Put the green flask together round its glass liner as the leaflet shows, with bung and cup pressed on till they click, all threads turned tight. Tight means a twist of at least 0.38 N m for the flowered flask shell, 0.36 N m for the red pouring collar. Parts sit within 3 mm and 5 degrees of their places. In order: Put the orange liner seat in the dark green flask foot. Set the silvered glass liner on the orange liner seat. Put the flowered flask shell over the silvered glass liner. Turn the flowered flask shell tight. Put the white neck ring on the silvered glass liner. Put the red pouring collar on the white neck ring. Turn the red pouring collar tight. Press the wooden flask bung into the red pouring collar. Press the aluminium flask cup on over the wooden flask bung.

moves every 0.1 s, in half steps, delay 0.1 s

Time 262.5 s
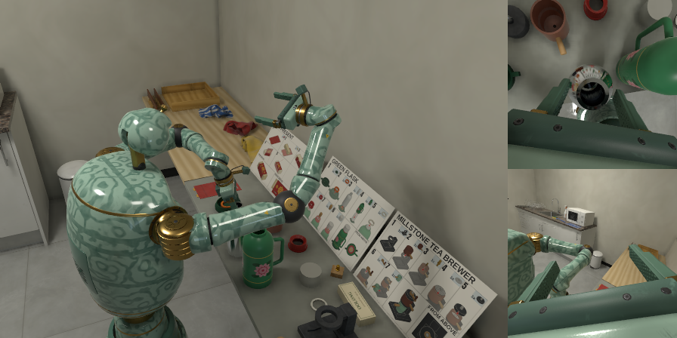C531 R511628566420507559553462576110e526671486 L488733568534594502504500400069e426684624

L498498500500500500491
hold
hold
L500500498500500500491
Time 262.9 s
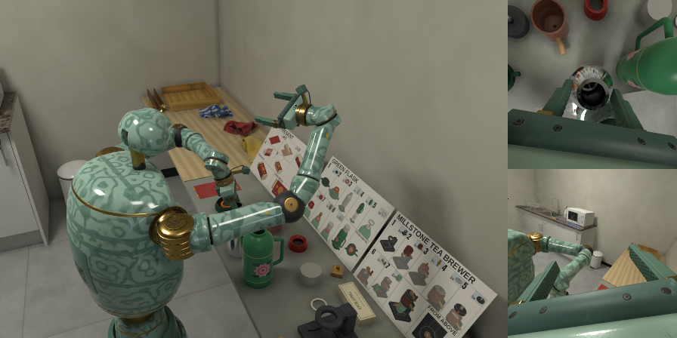C531 R511628566420507559553462576110e526671486 L488733568534594502504500400060e426684624

hold
L500500500500500500491
hold
L498498500500500500491
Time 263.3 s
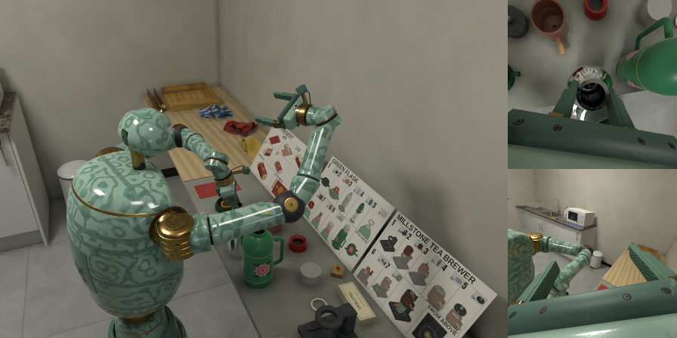C531 R511628566420507559553462576110e526671486 L488733568534594501504500400043e426685624

hold
hold
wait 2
R497506493497504495500 L498484500
R496516487491508490494 L498466502500498500500
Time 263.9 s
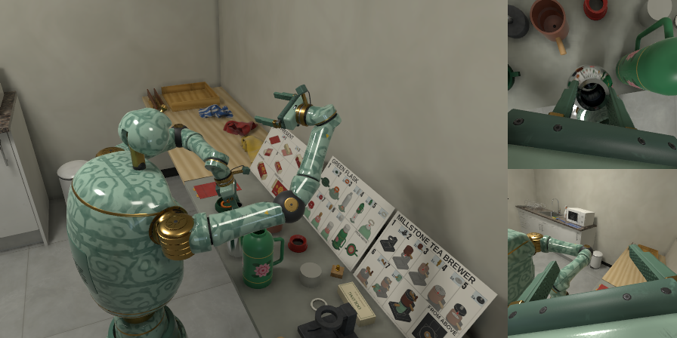C531 R511628566420507560553462576110e526671485 L488733568534594501504500400043e426684624

R493542479482512485500 L489440506500492500500
R491570472475516478491 L475420514500486498500
R491586470470518475500 L458418529500482498500
R493592468468520474495 L444426543500480498500
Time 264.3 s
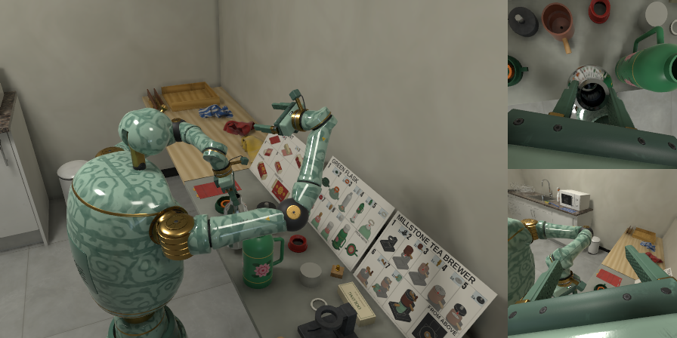C531 R510637562427523565556465575099e528673477 L485722569534594503510500401043e424677625

R493598468464522472500 L437436558500480500500
R495598469464520474495 L438446569500482500500
R495596467464520476500 L442458579500482500500
R495596467464520476496 L446468588500480500500
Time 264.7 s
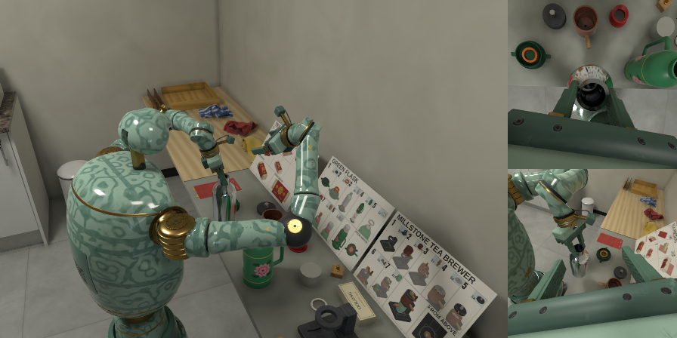C531 R509659555445553565562473574089e529674463 L473708581533594508524499403043e410669633

R495592467464520476500 L456478594500480498500
R496592465461522477495 L465488600502480498500
R496592463461522479500 L479496602502480500500
R496592463461520479500 L490502604500480500500
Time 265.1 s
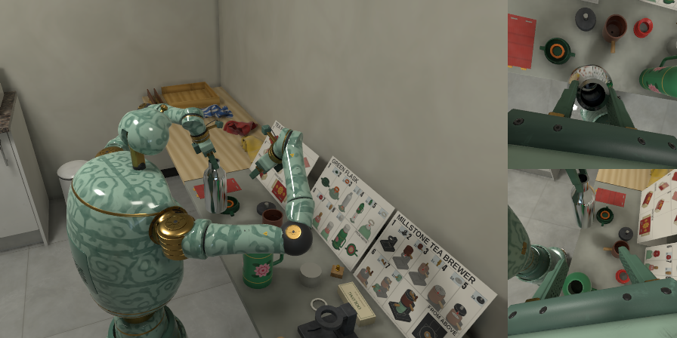C531 R508683547470580552571483568080e528673455 L462703605532594513540500408043e387669639

R496592463461520481500 L505512604500480500500
R496592463461522481500 L513522604500480500500
R495590461458522483500 L524530597500480500500
R495586461460520485500 L530540588502480500500
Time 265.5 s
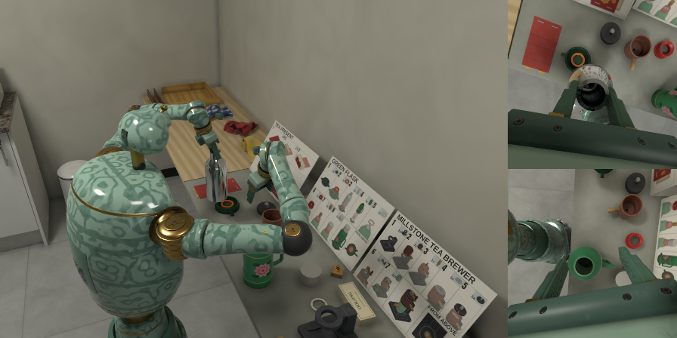C531 R507701540487594532579491561080e528672455 L463706625529594517551499414043e382671640

R494582464462518485500 L532550574502482498500
R494574466466518488500 L531556558500484498500
R495554479479512492500 L518548538500488500500
R497534491492504497500 L508534515502492500500
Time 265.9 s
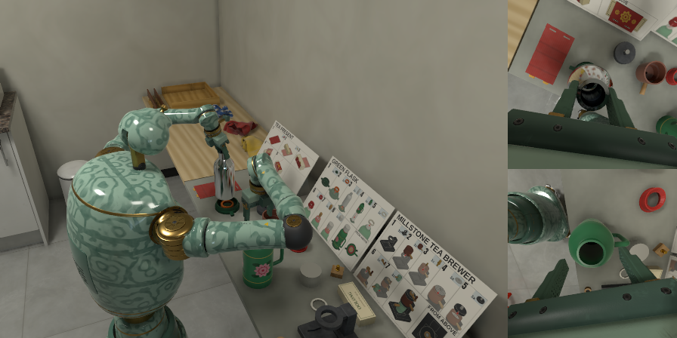C531 R506720532499600504587498550080e528673461 L470717642527594521563499422043e385677641

R499516496 L502516502
R498504498
hold
hold
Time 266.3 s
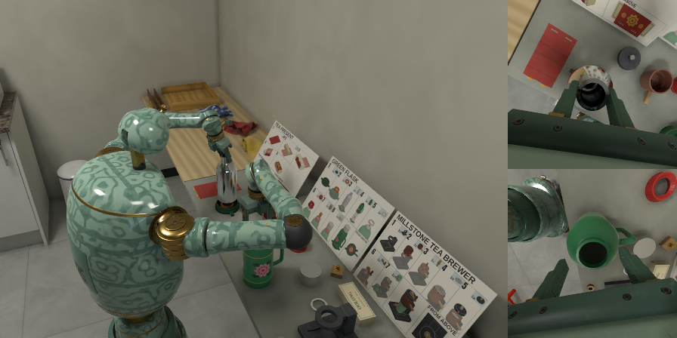C531 R506725531501600501588499548080e529674463 L471722644526594522565500424043e386679641

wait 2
R498498500
hold
R498498498
R498498498
hold
L498498498
L498506498
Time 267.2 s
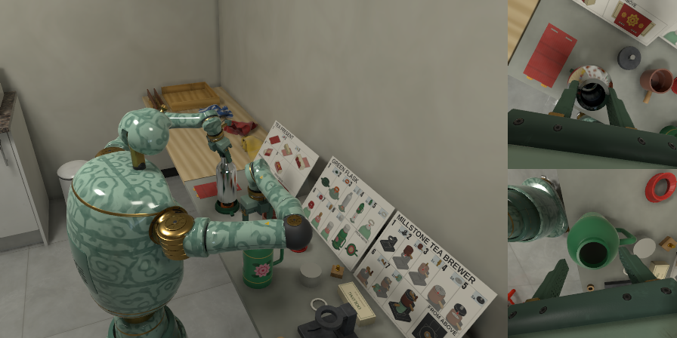C531 R506725531501600501588499548080e529674463 L471722644526594522565500424043e386679641

L500516498
L500518498
L498516500
L498514500
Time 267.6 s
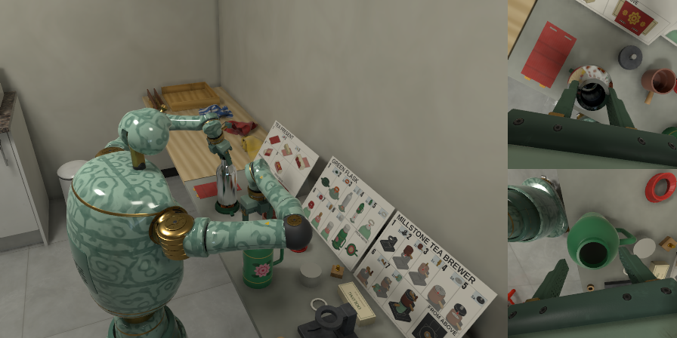C531 R506725531501600501588499548080e529674463 L472726644526594522565500424043e386681641

L498510498
L498504498
hold
hold
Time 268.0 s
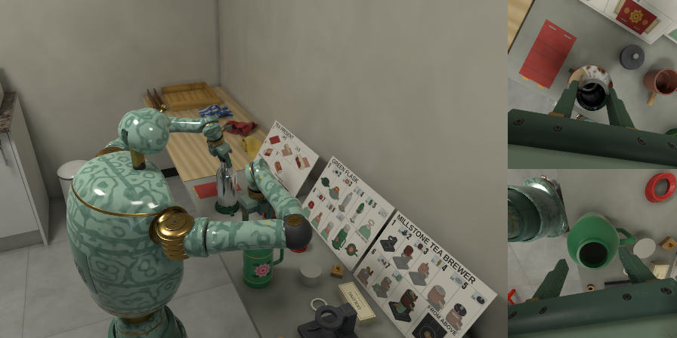C531 R506725531501600501588499548080e529674463 L471728644526594522565500424043e386682641

hold
L500502500500500500515
hold
hold
hold
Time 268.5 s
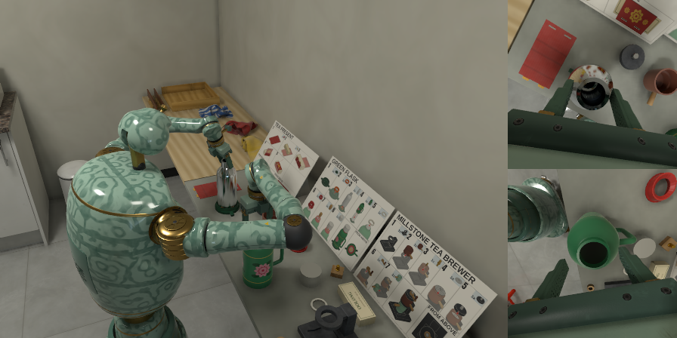C531 R506725531501600501588499548080e529674463 L471729644526594522565500424058e386683641

hold
hold
R500512498 L498484498
R502526498 L500468500
R503530496 L502448502
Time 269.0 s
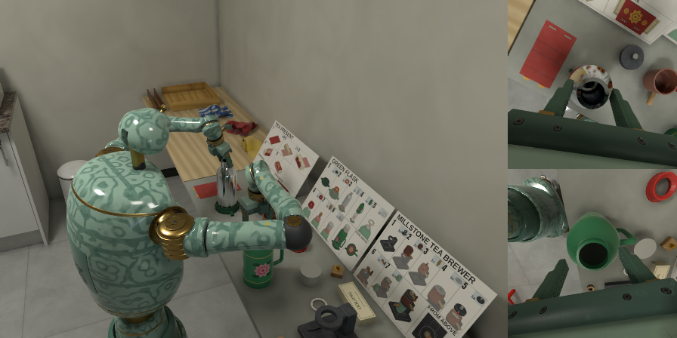C531 R506728531501600501588499548080e529676462 L471725644526594522565500424058e386681641

R503528496 L507434505
R500516498 L523434522502498498500
R500504500500500500460 L538446539503498496500
R500500500500500500460 L536468537
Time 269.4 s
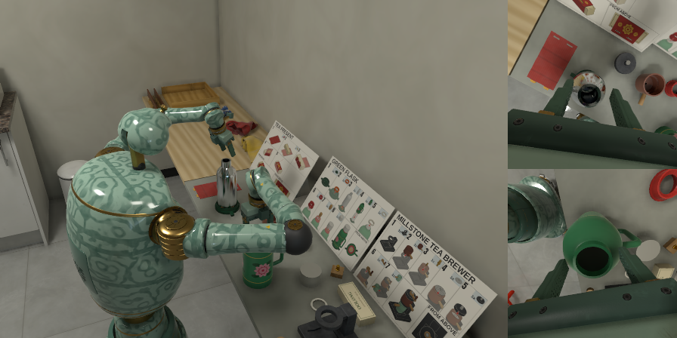C531 R507731531501600501588499548079e529678462 L475713647527593523566500425058e389676640

R500500500500500500460 L526486525502500498500
R500502500500500500490 L512496512
R498502500500500500490 L503498505
R498502498500500500490
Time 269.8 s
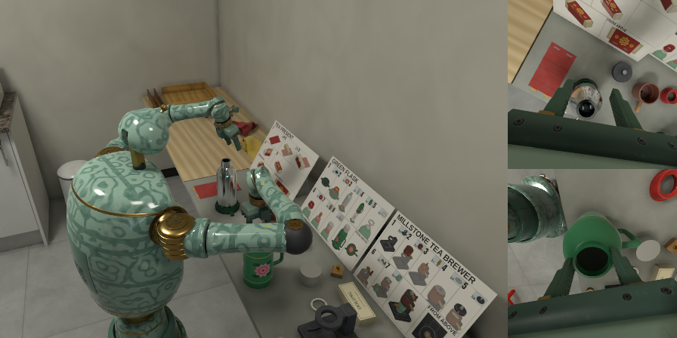C531 R507731531500600501588499548057e529678462 L480710652528593524566500425058e394674639

hold
hold
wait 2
R498490500
R498476500
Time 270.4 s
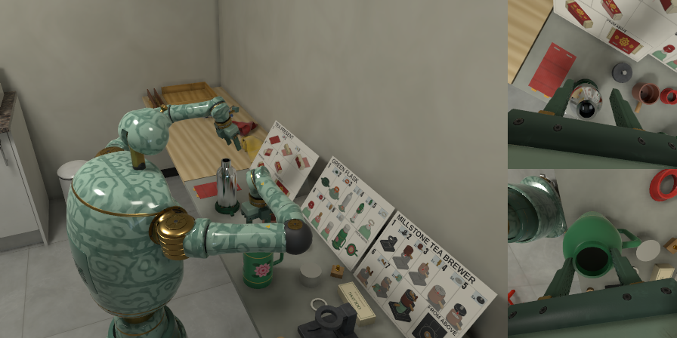C531 R507731531500600500588500548057e529678462 L480710652528593524566500425058e394674639

R500452500
R498430498
R498414500
R500408500
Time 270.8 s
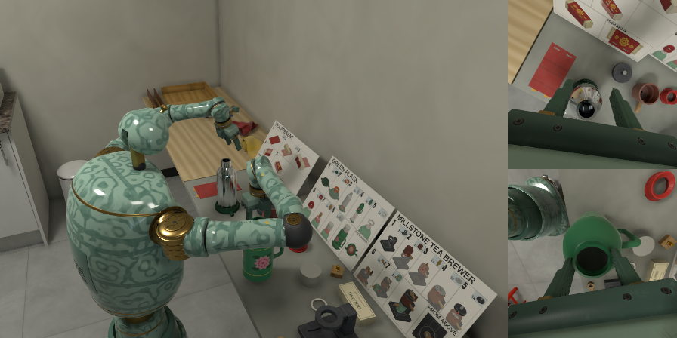C531 R507719531500600500588500548057e528673462 L480710652528593524566500425058e394674639

R500408500
R498408500
R498414500
R498424500
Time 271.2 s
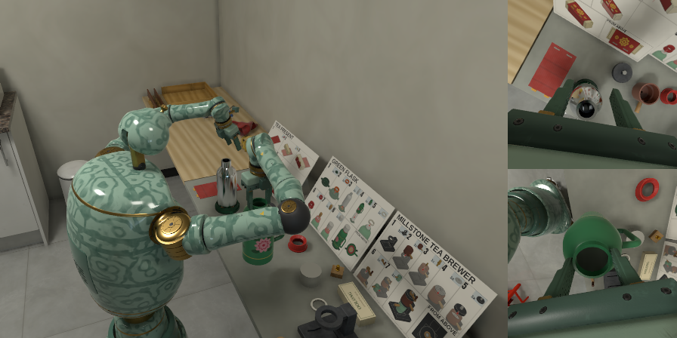C531 R506697531500600500588500548057e525658463 L480710652528593524566500425058e394674639

R500446500
R498468500
R498484500
R500494500
